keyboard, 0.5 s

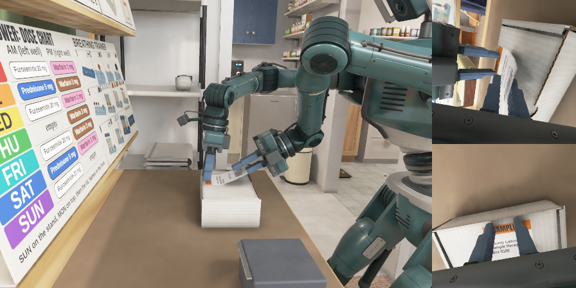R -15 292 830, -13 99 -7, -7 6 100, 30. L 68 279 835, -87 49 -5, 49 87 3, 12. Base. Camera 387, 1 24 97, 100 -3 0

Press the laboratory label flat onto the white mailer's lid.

L> d44 r6 w5
